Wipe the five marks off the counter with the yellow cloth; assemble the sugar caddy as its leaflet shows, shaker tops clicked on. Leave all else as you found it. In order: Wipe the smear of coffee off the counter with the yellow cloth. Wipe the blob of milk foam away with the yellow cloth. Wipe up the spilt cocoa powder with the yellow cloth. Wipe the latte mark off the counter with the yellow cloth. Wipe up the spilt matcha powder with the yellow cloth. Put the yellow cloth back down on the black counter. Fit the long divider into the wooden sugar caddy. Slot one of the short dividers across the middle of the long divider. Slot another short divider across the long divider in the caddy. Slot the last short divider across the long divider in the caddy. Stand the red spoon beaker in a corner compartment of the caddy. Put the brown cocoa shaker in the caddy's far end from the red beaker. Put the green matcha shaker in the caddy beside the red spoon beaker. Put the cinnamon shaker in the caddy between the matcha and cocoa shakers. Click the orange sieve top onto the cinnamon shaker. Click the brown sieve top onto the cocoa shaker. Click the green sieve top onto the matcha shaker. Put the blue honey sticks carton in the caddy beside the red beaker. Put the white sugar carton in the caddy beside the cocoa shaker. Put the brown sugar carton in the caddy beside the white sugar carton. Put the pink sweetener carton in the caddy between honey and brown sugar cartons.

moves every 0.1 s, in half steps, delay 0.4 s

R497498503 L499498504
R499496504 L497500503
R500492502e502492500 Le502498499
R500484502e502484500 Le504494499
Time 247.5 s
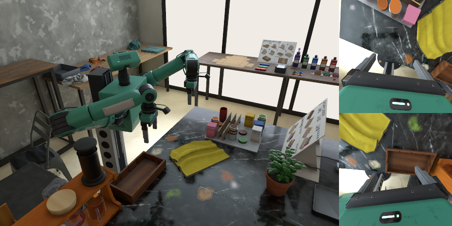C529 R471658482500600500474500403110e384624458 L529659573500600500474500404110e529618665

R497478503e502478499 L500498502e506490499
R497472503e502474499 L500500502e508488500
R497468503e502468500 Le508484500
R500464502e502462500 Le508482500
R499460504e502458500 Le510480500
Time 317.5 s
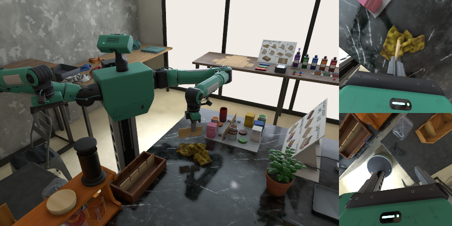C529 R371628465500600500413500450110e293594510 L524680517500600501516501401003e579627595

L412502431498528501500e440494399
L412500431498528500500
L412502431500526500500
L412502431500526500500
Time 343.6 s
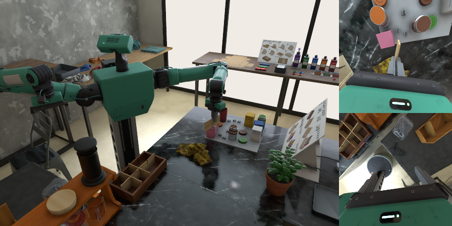C529 R371628465500600500413500450110e293594510 L556678538501600500563499422003e580630627

L408504440500536502500e483490393
L409504441500536502500e477492393
L409504443500536500500e472496394
L409504443498536500500e464494394
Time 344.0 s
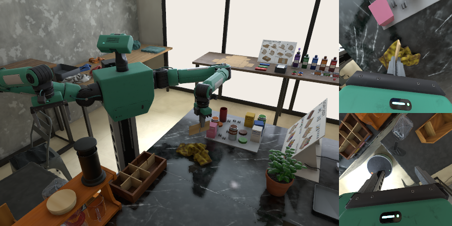C529 R371628465500600500413500450110e293594510 L537678526501600500540500409003e580627607

L407504442498538501500
L409504443500536502500
L409504443500536500500
L408504440500536500500
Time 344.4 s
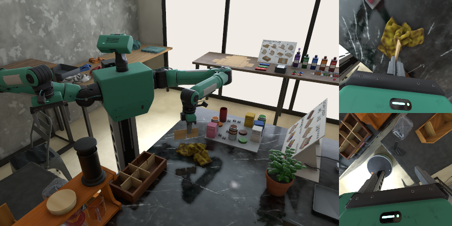C529 R371628465500600500413500450110e293595510 L518680513500600501516501401003e576625585

L409504443498536501500
L409504443498536501500e432498415
L411504443498536501500
L412504446500536500500
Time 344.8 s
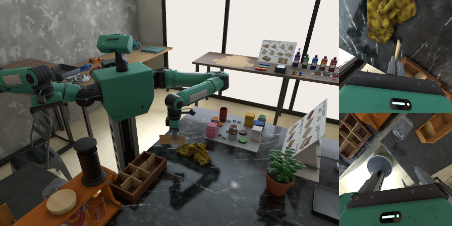C529 R371628465500600500413500450110e293595510 L499681500501600501489501401003e566625563

L419508451500532500500
L445518466500522500500
L473526483498512501500
L495520497
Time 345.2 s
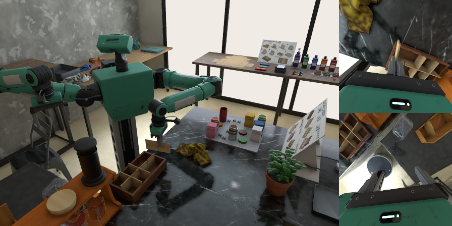C529 R371628465500600500413500450110e293594510 L480682487500600500464500407003e552625545

hold
hold
hold
hold
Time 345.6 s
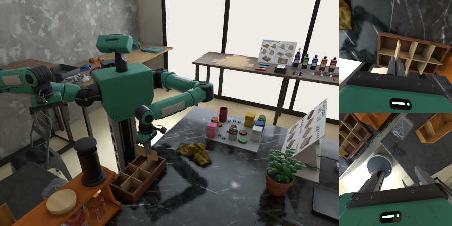C529 R371629464500600500413501450110e293594510 L467686479501600501448501414003e541628535

hold
hold
L503498503
L503498503
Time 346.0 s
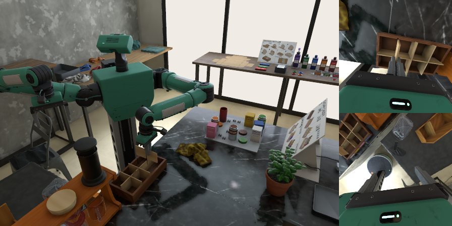C529 R371628465500600500413500450110e293594510 L467687479500600500448500415003e541628535

hold
hold
L499504506
L499510506
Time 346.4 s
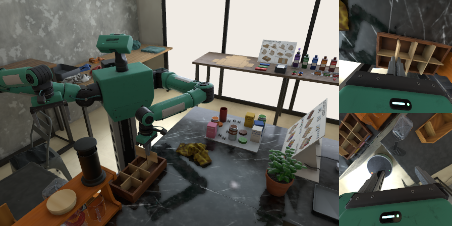C529 R371628465500600500413500450110e293594510 L468687479500600500448500415003e541628535

L499516504
L501516502
L501520502
L501522504
L499524504
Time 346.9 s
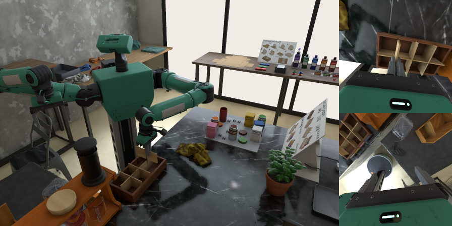C529 R371628465500600500413500450110e293594510 L468688479500600500448500415003e541629535

L501522502
L501514502
hold
hold
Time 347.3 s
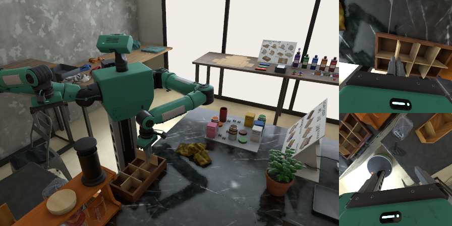C529 R371628465500600500413500450110e293594510 L468693479500600500448500415003e541631535

hold
L501514502
L501530502
L500536502
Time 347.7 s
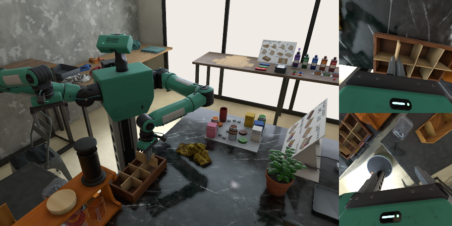C529 R371628465500600500413500450110e293594510 L468696479500600500448500415003e541633535

L500530502
L501524504
L501518504
L501510502
hold
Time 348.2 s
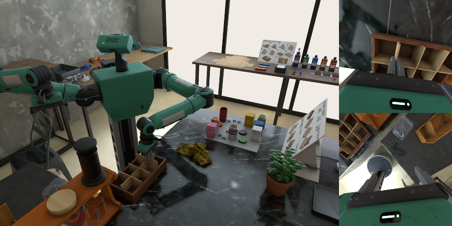C529 R371628465500600500413500450110e293594510 L468701479500600500448500415003e541636535

hold
hold
L501504502500500500512
hold
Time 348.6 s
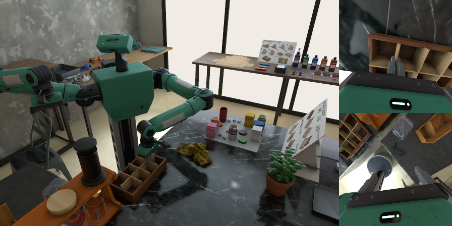C529 R371628465500600500413500450110e293594510 L468704479500600500448500415003e541638535

hold
hold
L499480504
L499456504
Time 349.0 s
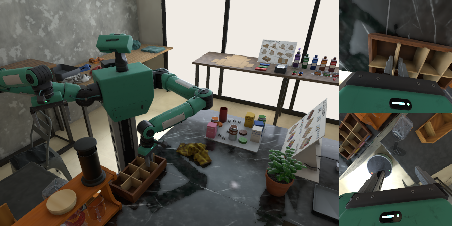C529 R371628465500600500413500450110e293594510 L468705479500600500448500415015e541638535

L513436514500498500540
L535432535500498500540
L556444557500496500540
L572470575500496500526
